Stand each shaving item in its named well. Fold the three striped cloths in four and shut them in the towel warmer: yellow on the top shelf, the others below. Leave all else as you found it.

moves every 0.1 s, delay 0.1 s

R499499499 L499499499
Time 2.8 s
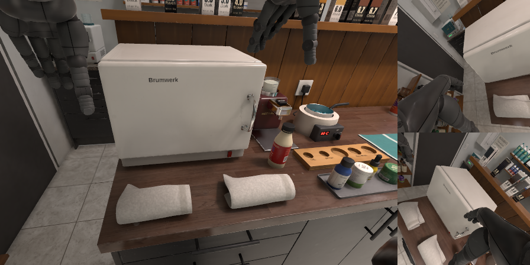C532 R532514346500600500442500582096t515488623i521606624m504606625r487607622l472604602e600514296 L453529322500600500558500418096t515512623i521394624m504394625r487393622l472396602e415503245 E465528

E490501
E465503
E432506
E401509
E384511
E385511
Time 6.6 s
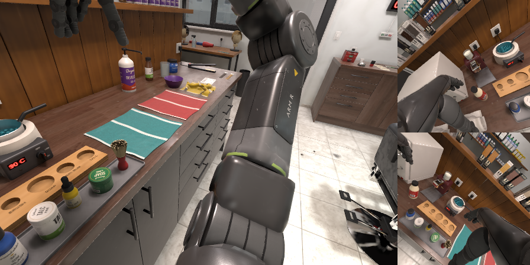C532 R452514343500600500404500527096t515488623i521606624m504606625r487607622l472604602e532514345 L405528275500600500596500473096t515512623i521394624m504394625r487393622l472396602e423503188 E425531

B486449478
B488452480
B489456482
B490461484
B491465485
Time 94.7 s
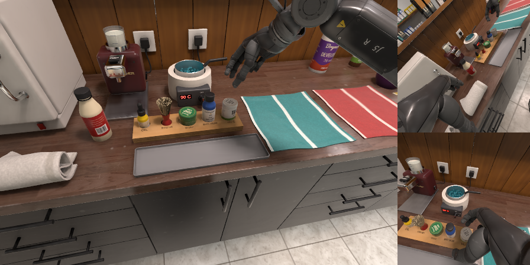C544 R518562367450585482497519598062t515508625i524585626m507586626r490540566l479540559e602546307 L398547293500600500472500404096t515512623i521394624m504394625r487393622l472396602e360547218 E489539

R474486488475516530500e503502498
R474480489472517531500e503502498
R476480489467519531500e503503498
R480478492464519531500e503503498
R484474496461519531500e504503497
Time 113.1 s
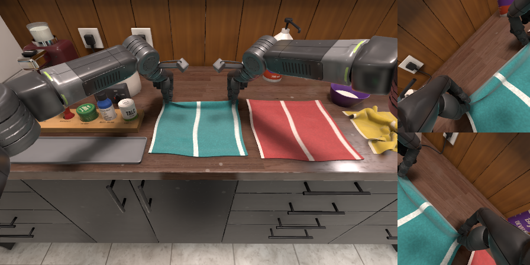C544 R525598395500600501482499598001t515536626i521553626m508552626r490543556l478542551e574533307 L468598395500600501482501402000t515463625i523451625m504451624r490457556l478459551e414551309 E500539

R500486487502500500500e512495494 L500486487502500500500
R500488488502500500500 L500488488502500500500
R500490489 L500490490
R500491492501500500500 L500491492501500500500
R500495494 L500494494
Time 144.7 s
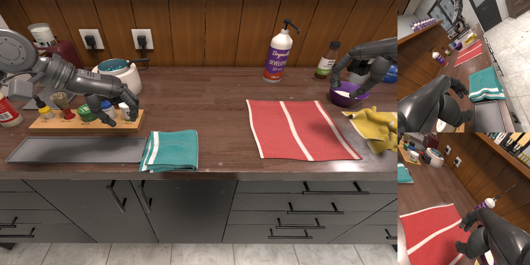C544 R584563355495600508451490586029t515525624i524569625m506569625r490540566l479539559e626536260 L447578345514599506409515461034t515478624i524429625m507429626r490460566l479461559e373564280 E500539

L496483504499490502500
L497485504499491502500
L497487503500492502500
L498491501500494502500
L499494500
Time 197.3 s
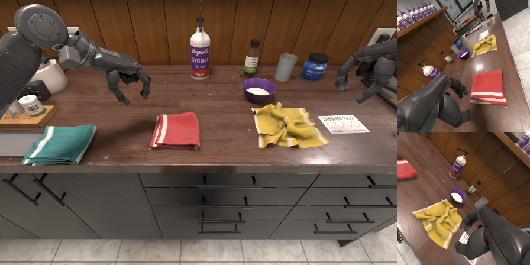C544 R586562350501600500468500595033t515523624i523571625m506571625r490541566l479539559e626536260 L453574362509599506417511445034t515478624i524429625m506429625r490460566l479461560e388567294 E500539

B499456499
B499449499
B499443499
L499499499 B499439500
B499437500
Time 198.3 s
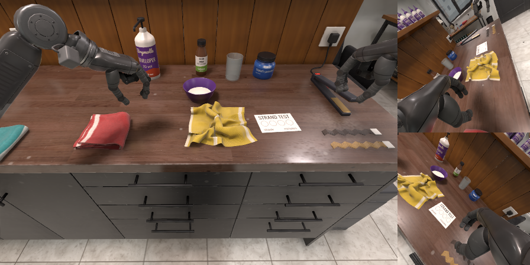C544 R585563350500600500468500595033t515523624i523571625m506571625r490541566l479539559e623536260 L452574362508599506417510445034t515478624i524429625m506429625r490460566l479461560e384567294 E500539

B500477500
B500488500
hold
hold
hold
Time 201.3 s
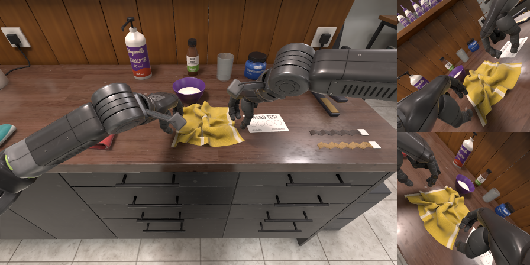C544 R524592357500600500465500594027t515526624i524568625m506567625r490540566l479539560e600529293 L478594356510596528468529410034t515478624i524429625m506429625r490460566l479461560e395582296 E500539

R499520499e498506504 L501517499
R500514498501500501500e500505502 L500511499
L500505499
R500502499
hold
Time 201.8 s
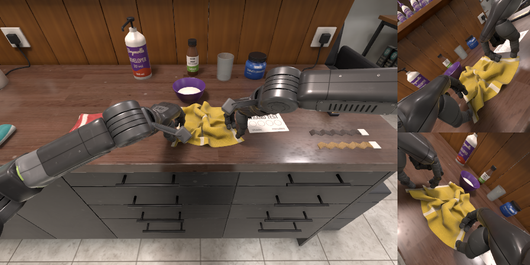C544 R523601358499600501465499594027t515526624i524568625m506567625r490540566l479539560e598533295 L479600356509596528469529409034t515478624i524429625m506429625r490460566l479461560e396587294 E500539

L499499499
hold
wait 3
L500499499
R501499499 L501499499
R502499499
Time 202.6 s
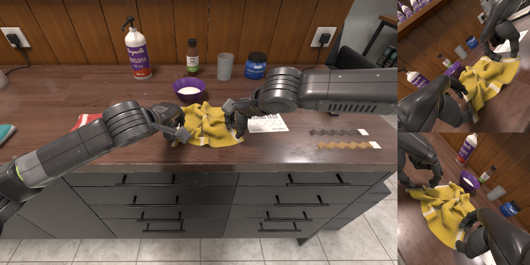C544 R523601358499600501465499594027t515526624i524568625m506567625r490540566l479539560e598533295 L479600356509596528469529409034t515478624i524429625m506429625r490460566l479461560e396587294 E500539

hold
hold
hold
L500500500
R500501499 L500501500
R500502499 L500502500
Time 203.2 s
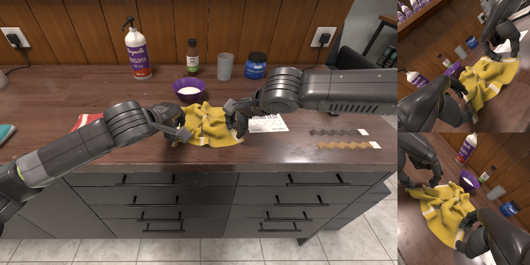C544 R523601358499600501465499594027t515526624i524568625m506567625r490540566l479539560e599533295 L479601356509596528469529409034t515478624i524429625m506429625r490460566l479461560e396587294 E500539

R500502499 L500502500
R499502499 L500503500
R499502499 L501503500
R500502499 L501502500
R500502499 L500502500
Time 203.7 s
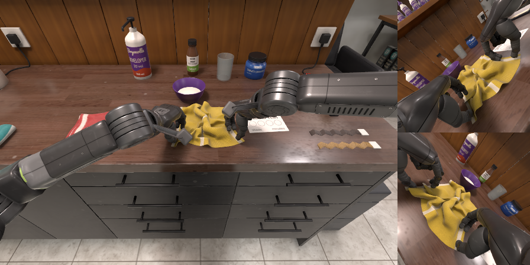C544 R523603358499600501465499594027t515526624i524568625m506567625r490540566l479539560e599534296 L479603357509596528469529409034t515478624i524429625m506429625r490460566l479461560e396588294 E500539

R500502499 L500502500
R500502499 L500502500
R500502500 L500503500
R500502500
R500502500
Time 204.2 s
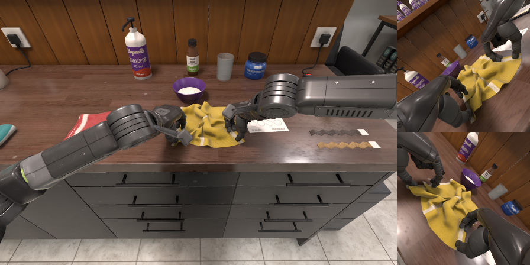C544 R523604358499600501465499594027t515526624i524568625m506567625r490540566l479539560e599535296 L479603357509596528469530410033t515477624i524429625m506429625r490460566l479461560e396588294 E500539

R500503499
R500503499i500500501m500501501 Lt500501501
R500503499
Rm500502501 Lt500502501
Rm500502501
hold
Rm500503501 Lt500503500
hold
Rt500502500i501497500m500499501
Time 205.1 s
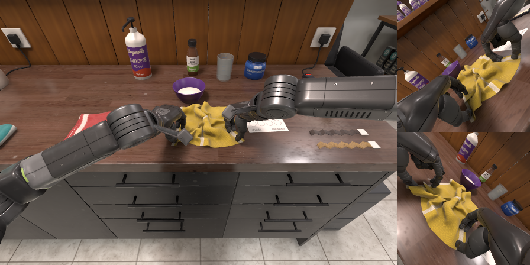C544 R523604358499600502465498594026t515526624i523567626m506567625r490540566l479539560e599536297 L479603357509596528469529409032t515476624i524429625m506429625r490460566l479461560e396588295 E500539

Rt500504500i500495500m500496501 Lt501504501
Rt500504500i500494500
R500503498t500504500i500494500m500495500
Rt500504500i500494500m500495500
R501503498i500494500m500495500
Rt500504500i500494500m500496500
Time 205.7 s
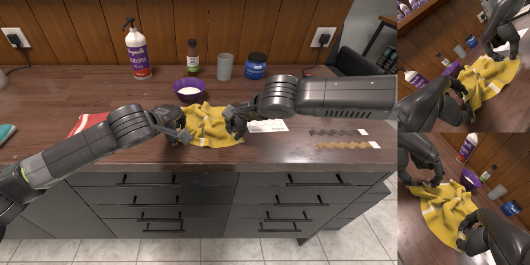C544 R523604359499600502465498594014t515531624i524559626m506560625r490540566l479539560e599536297 L479603357509596528469529409033t515477624i524429625m506429625r490460566l479461560e396588294 E500539

Rt500504500i500494499m500496500
Rt500504500i500493499m500496500
Rt500505500i500494499m500496500 Lt500504500
Rt500505500i500495500m500496501
Rt500506500i500496500m500496501
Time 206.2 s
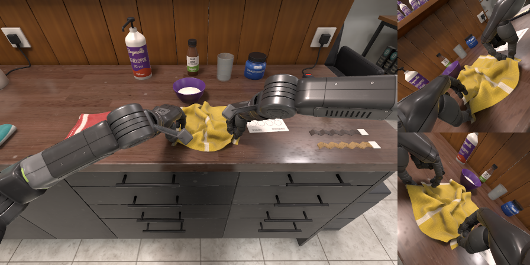C544 R523604358499600502465498594001t515536625i524550625m506554625r490540566l479539560e599536296 L479603357509596528469529409033t515477624i524429625m506429625r490460566l479461560e396588294 E500539

Rt500507499m500495500 Lt500504501
Rt500507499i499499499
Rt501514495i497494498m500495497r500500499l500500499 Lt500505501
Rt502524490i496489496m499492495r500500497l501500497
Rt504531485i495484493m498489493 Lt500505501
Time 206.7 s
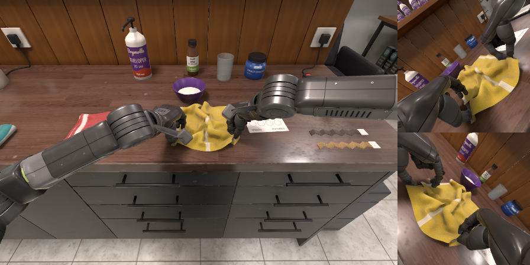C544 R523604358499600502465498594000t515539625i524550625m506548625r490540566l478539559e599536297 L479603358509596528469529410033t515477624i524429625m506429625r490460566l479461560e396588294 E500539

R500502499r500500497l501501497
Rr500500497l501500497
Rl500500498
R501503499r500500497l500500498
Rl500500498
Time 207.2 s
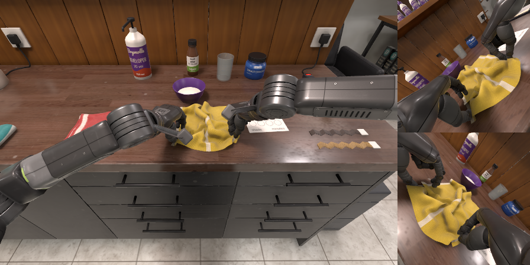C544 R523604358499600501465498594000t514541624i522549625m507547624r491540561l479539555e598536297 L479603358509596528469530410033t515477624i524429625m506429625r490460566l479461560e396588294 E500539

Rr499501497l500501498
Rl500501498
hold
Rr500501499l500501499
hold
Rr500501499l500501499 Lt500506501
Rr500501499
hold
Rr500501499
hold
L499503499
L497503498
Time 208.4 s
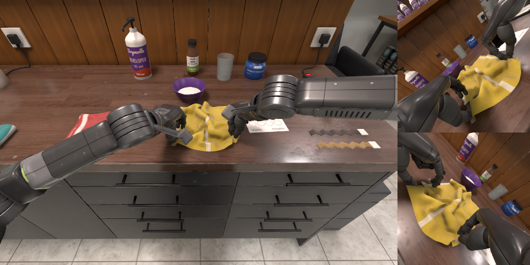C544 R523604358499600501465498594000t514541624i522549625m507547624r490543556l478542551e599536297 L479603358509596528469530410033t515477625i524429625m506429625r490460566l479461560e396588294 E500539

L494503498
L492503498
L490503498
L489503498t498506500
L489503498
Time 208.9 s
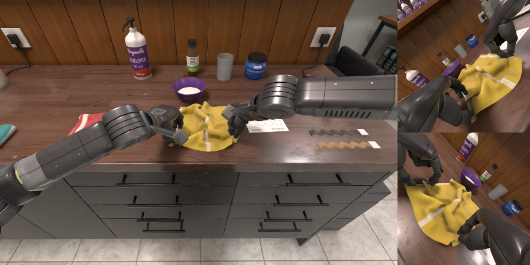C544 R523604358499600501465498594000t514541624i522549625m507547624r490543556l478542551e598536297 L477603357509596528469530410033t516477625i524429625m506429625r490460566l479461560e394588293 E500539

L488503498
L489503498
L489503498t499498500i500502500m500502500l500500499
L489504498t500490498i499505499m500505499r500500498l500500498
L488503499t500484497i499508499m500508498r500500497l501500497
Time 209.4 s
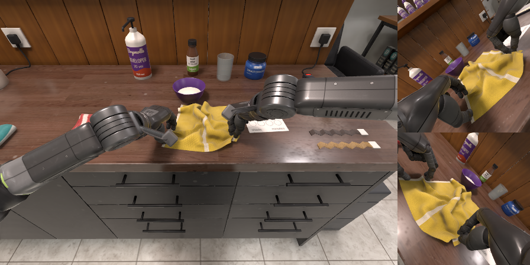C544 R523604358499600501465498594000t514541624i522549625m507547624r490543556l478542551e599536297 L471603356509596528469530410032t516477624i524430625m506429625r490460566l479461560e390587290 E500539

L488502499t500489498
L489500498t500497500i500503500m500502500r500500497l501499497
L491500498t499513503i501494501m500494502r500500502l500500502
L493500499500500499500t499514503i501492501m500493502r500500502
L494501499t499512502l500500503
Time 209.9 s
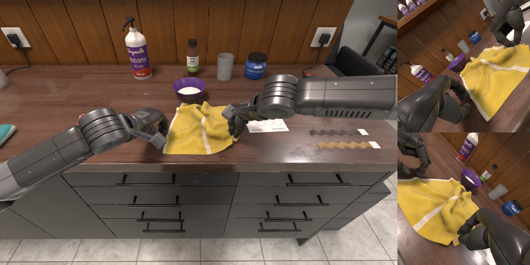C544 R523604358499600501465498594000t514541624i522549625m507547624r490543556l478542551e599536296 L466604356509596528469530410016t516466623i523436625m506435624r490460563l479461556e386587286 E500539

L495504499t499511501r500500502
L496504499t498512501m500499500
Lt497513502
Lt496514502
Lt495515502
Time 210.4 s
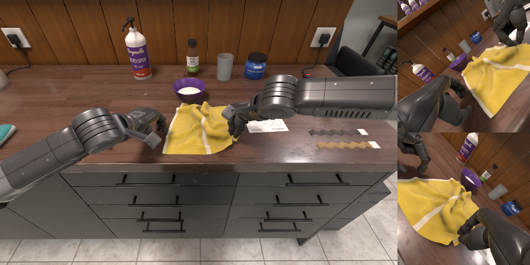C544 R523604358499600501465498594000t514541624i522549625m507547624r490543556l478542551e598536297 L464604356510595528470530410027t518471623i524429625m506429625r490460566l479461559e384587284 E500539

Lt495516502
L500503499t496510502
L501499498498500502500i500501500m500501500
L502495496497500502500t496510502
L507491494494500503500
L512488492492500504500
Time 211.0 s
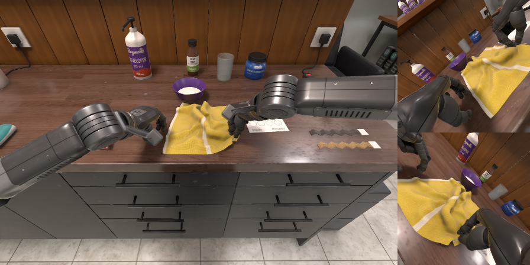C544 R523604358499600501465498594000t514541624i522549625m507547624r490543556l478542551e599536296 L465603355509596525469527409035t514480625i524430625m506430625r490460566l479461559e385586286 E500539

L515490492491500504500t501497499
L516495491491500504500t502495499
L515499491490500503500t502495499
L515500491490500503500
L513502492492500503500
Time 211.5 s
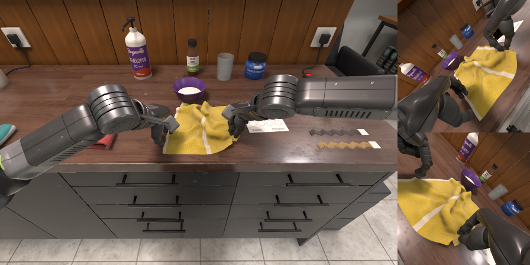C544 R523604358499600501465498594000t514541624i522549625m507547624r490543556l478542551e599536296 L472600350503600509468509406032t515478624i524430625m506430625r490460566l479461559e393582294 E500539

L511505493494500503500
L507507495496499502500
L505507496497500501500
L502505498498500500500
hold
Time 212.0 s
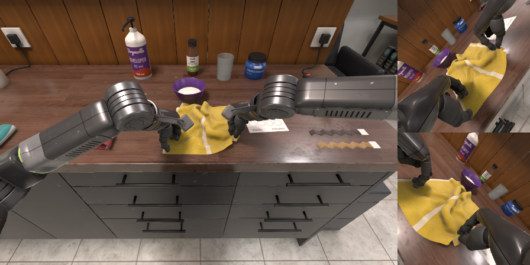C544 R523604358499600501465498594000t514541624i522549625m507547624r490543556l478542551e599536296 L476603347499600500468500405032t515477624i524430625m506430625r490460566l479461559e398582298 E500539

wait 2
L500500499
L500501499
L500502499
L500503499
L500503499
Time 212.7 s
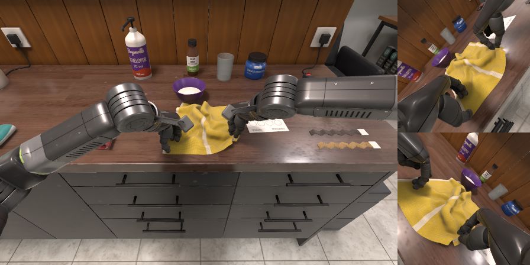C544 R523604358499600501465498594000t514541624i522549625m507547624r490543556l478542551e599536296 L476604347499600500468499405032t515477624i524430625m506430625r490460566l479461559e399583298 E500539

L500503500
L500503500
Lt500499500
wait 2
Lt500495500i500504500m500504500
hold
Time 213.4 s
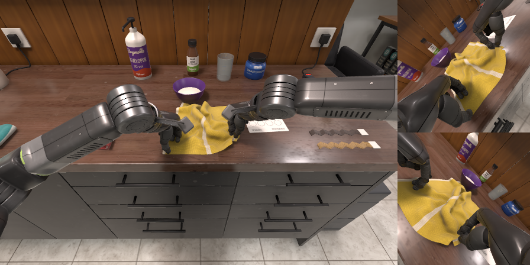C544 R523604358499600501465498594000t514541624i522549625m507547624r490543556l478542551e599536297 L476605348500600500468500405032t515477624i524431625m506430625r490460566l479461559e398583298 E500539

Lt500495500i500504500m500505500
Lt500495500i500504500m500504500
Li500504500m500504500
Lt501495500i500504500m500504500
Lt501495500i500504500m500504500
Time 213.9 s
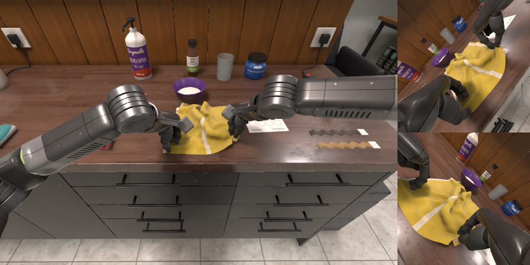C544 R523604358499600501465498594000t514541624i522549625m507547624r490543556l478542551e599536297 L476605348500600500468500405020t514471624i524437625m506437625r490460566l479461559e398583298 E500539

L499502499i500504500m500504500
Lt500495500i500505500m500505500
Lt500495500i500505500m500505500
Lt500495500i500505500m500505500
L500503500t500495500i500505500m500505500
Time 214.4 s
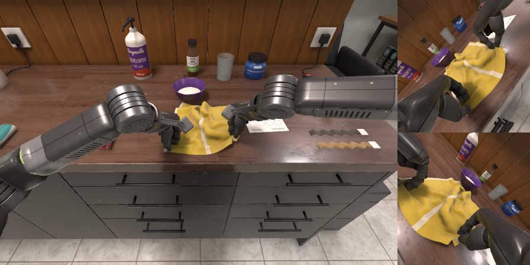C544 R523604358499600501465498594000t514541624i522549625m507547624r490543556l478542551e599536297 L476605347500600500468500405007t515465624i524443625m506444625r490460566l479461559e398583298 E500539

Lt500495500i500505500m500505500
Lt500494500i500506500m500505500
Lt500499500i500506499m500505500
L500503499t501490497i498505498m500504498
Lt502478492i496510496m499509495r500500497l500500498
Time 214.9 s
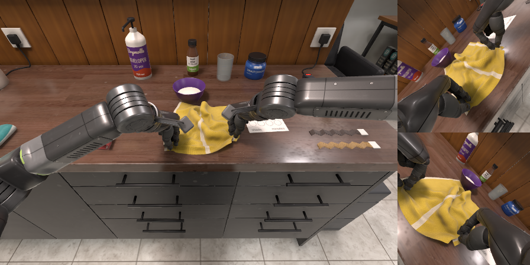C544 R523604358499600501465498594000t514541624i522549625m507547624r490543556l478542551e599536297 L476605348500600500468500405000t514463626i525449626m507450626r490460566l479461559e398583298 E500539

Lt504468487i495513494m498514492
Lt504466485i496515493m498515491r500500497l501500497
Lr500500497
Li499517493l501499497
Lr500500497
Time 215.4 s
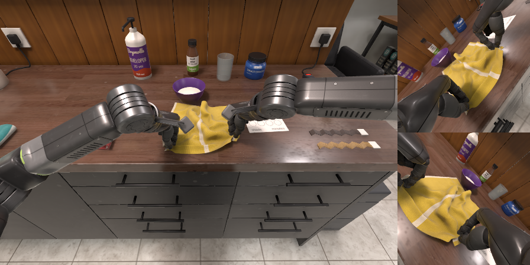C544 R523604358499600501465498594000t514541624i522549625m507547624r490543556l478542551e598536297 L476605347500600500468500405000t512461625i517448626m505450626r491460562l479461556e398583298 E500539

Lr499500497l500500498
Ll500500498
Li496512494r500499497l500500498
Lr500499498
Li497513494l500499499
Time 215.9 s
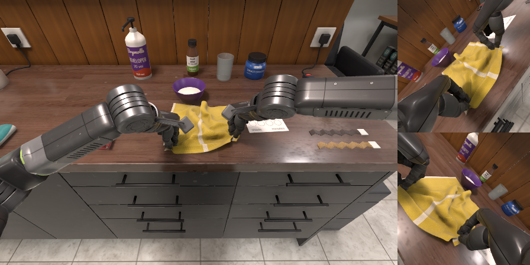C544 R523604358499600501465498594000t514541624i522549625m507547624r490543556l478542551e599536297 L476605347500600500468500405000t512460625i522452625m505450626r490460558l479460553e398583298 E500539

Lr499499499l500499499
hold
Li494511495r500499499l500499499
Li494510495r500498499
hold
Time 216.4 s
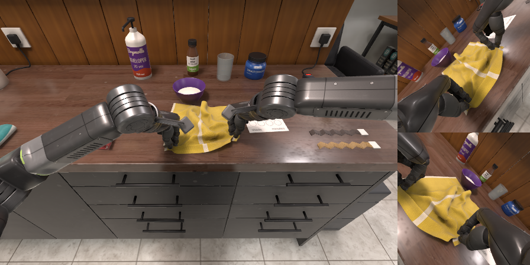C544 R523604358499600501465498594000t514541624i522549625m507547624r490543556l478542551e599536297 L476605348499600500468500405000t513459625i525453625m505450626r490459557l478459551e398583298 E500539

Li495512494
Li494511495
hold
hold
Li497513494
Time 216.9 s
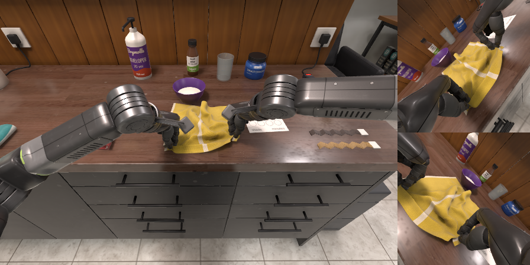C544 R523604358499600501465498594000t514541624i522549625m507547624r490543556l478542551e599536297 L476605348499600500468500405000t512459625i522452625m505450626r490457556l478458551e398583298 E500539

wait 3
Li494511495
hold
R501502499 L499501499
R501498499 L499498500
R501493498499501499500 L499493500
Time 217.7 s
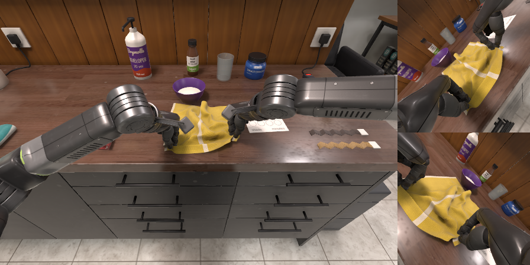C544 R523604358499600501465498594000t514541624i522549625m507547624r490543556l478542551e599536297 L476605347499600500468500405000t513459625i524453625m505450625r490457556l478458551e398583298 E500539

R501486497 L499485501
R501480496 L497479501501500499500
R503478494502500500500 L496478502503500499500
R503479493504500501500 L495478503504499499500
R504480492504500501500 L495479503504499498500
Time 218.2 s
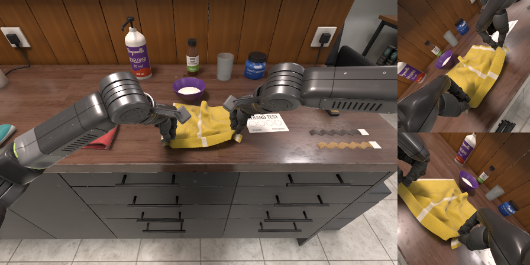C544 R524598357500600501466499594000t514541624i522549625m507547624r490543556l478542551e600533294 L475598348500600501468501405000t513459625i524453625m505450626r490457556l478458551e398580298 E500539

R504481493504500501500 L494481503504499498500
R503483494503500501500e507493491 L495483503504500499500
R502486495503500501500e506493492 L496486502503500500500
R503490496502500501500 L496490501502499500500
R502493497 L497493501502499499500
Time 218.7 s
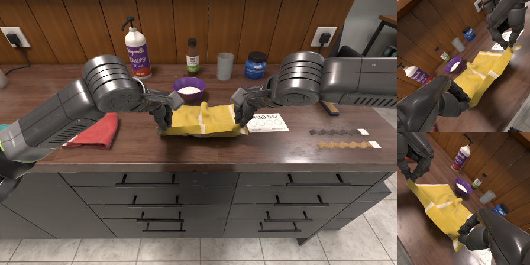C544 R525589354498600508466492594000t514541624i522549625m507547623r490543556l478542551e604529290 L473589350502600508469508405000t513459625i524453625m505450626r490457556l478458551e397576299 E500539

R502497498
L498499500500500500500
R501499500
hold
hold
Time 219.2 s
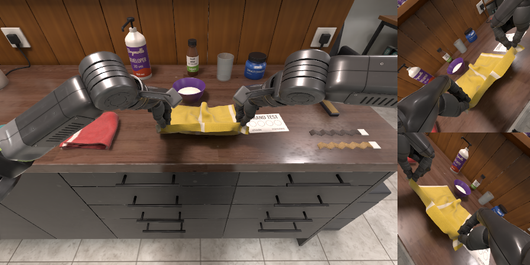C544 R525587353497600509466491594000t514541624i522550625m507547624r490543556l478542551e604529289 L472587351503600509470510405000t513459625i524453625m505450626r490457556l478458551e396576299 E500539

R501493499502500500500 L497493499501500500500
R499486499503500501500 L496486499503500500500
R498478499504500501500 L495478499504500499500
R497473499504500501500 L494473499505500499500
R496468500505500502500 L493468500505500499500
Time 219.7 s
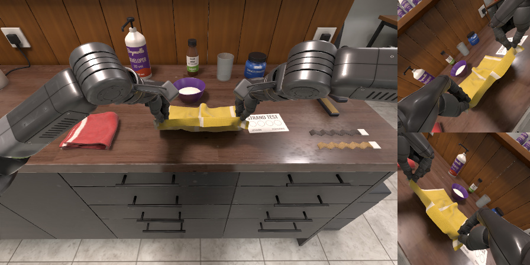C544 R524581353496599513466486593000t514541624i522550625m507547623r490543556l478542551e605528288 L471581351504599513470514405000t513459625i524453625m505450626r490457556l478458551e396574299 E500539

R496465500506499502500e501488492 L493464500506500499500
R495464499506499502500e500487492 L492464499506500498500
R494463497506500502500e499487493 L491463497506500498500e494483499
R492463495506500503500e498488494 L489464495506500498500e493482497
R490464492506500502500 L488464494506500499500
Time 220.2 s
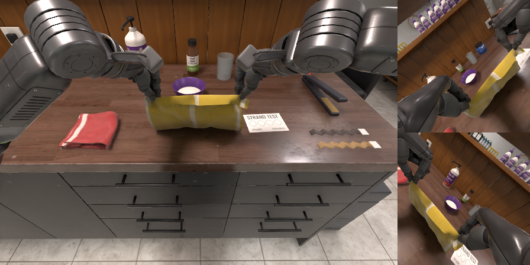C544 R521564353492597523466476591000t514541624i522550625m507547623r490543556l478542551e605522284 L468564351507597523471524407000t513459625i524453625m505450626r490457556l478458551e394567299 E500539

R489465490506500502500 L487465492506500499500
R488466490505500502500 L486465491505500498500
R488466490505500502500 L486466490505500498500
R488466490505500502500 L486467490505500499500
R490470491505500502500e494486494 L487471491505500499500
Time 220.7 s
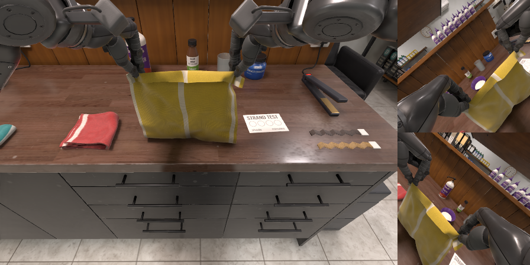C544 R515547349488594532467466588000t514541624i522550625m507547623r490543556l478542551e603516282 L462547348510594532472534410000t513459625i524453625m505450625r490457556l478458551e391560298 E500539

R492475492504500501500 L490476493504500499500
R494482494503500501500 L492481495503500499500
R496487496 L494487496
L497493498
hold
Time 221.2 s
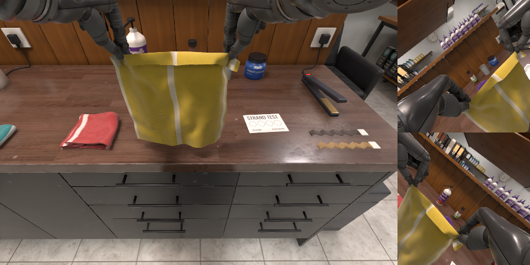C544 R511537347487592537467461586000t514541624i522550625m507547623r490543556l478542551e600511280 L459537345511592537472539412000t513459625i524453625m505450625r490457556l478458551e389555296 E500539

R501499499
hold
hold
hold
L499499499
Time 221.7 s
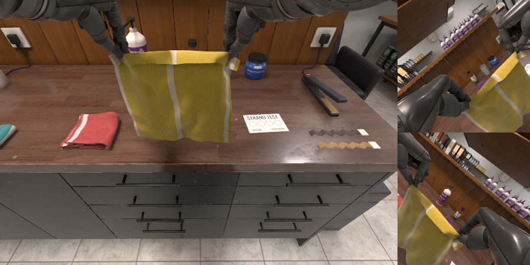C544 R511537346487592537467461586000t514541624i522550625m507547623r490543556l478542551e600511280 L458537345511592537472539412000t513459625i524453625m505450625r490457556l478458551e389555296 E500539

hold
hold
hold
hold
hold
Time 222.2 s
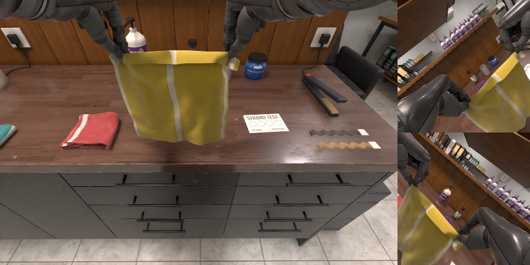C544 R511537346487592537467461586000t514541624i522550625m507547623r490543556l478542551e600511280 L458537345511592537472539412000t513459625i524453625m505450625r490457556l478458551e389555296 E500539

hold
hold
hold
hold
hold
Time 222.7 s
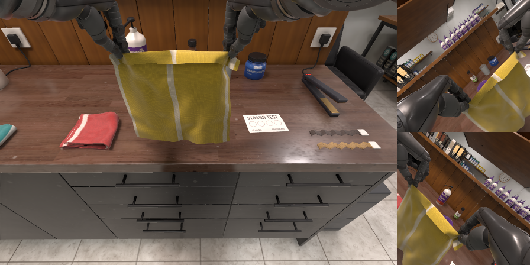C544 R511537346487592537467461586000t514541624i522550625m507547623r490543556l478542551e600511280 L458537345511592537472539412000t513459625i524453625m505450625r490457556l478458551e389555296 E500539

hold
hold
hold
hold
hold
